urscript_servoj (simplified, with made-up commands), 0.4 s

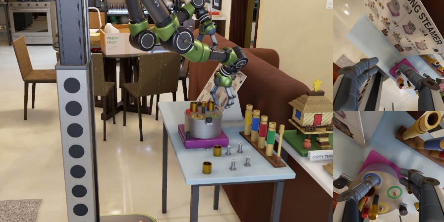R joints -29 31 47 37 -88 73, 526 96 928, 2 -3 -100, 66 -75 4, 45, tips 0 -31 145, 12 31 146, -12 31 147. L joints 27 8 114 39 -104 123, 491 360 1121, 0 1 -100, 70 -72 -1, 45, tips 0 32 146, 12 -30 147, -12 -31 147. Torso joints 821. Base. Camera 103 -1560 1501, 9 94 -34, 100 -9 1
right: servoj([-0.5061, 0.5406, 0.8289, 0.6440, -1.5401, 1.2749])
right: rq_move(165)
right: set_thumb([0.000, -0.031, 0.145])
right: set_index([0.012, 0.031, 0.146])
right: set_middle([-0.012, 0.031, 0.147])
left: servoj([0.4768, 0.1467, 1.9851, 0.6777, -1.8183, 2.1411])
left: rq_move(164)
left: set_thumb([0.000, 0.032, 0.146])
left: set_index([0.012, -0.030, 0.147])
left: set_middle([-0.012, -0.031, 0.147])
set_torso([0.821])
set_base([0.000, 0.000, 0.0000])

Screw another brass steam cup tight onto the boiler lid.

right: servoj([-0.4753, 0.4539, 0.9681, 0.6368, -1.6074, 1.2769])
right: rq_move(168)
right: set_thumb([0.000, -0.030, 0.145])
left: servoj([0.4791, 0.1470, 1.9837, 0.6791, -1.8190, 2.1394])
left: rq_move(163)
left: set_middle([-0.012, -0.032, 0.147])
set_base([0.000, 0.000, -0.0004])
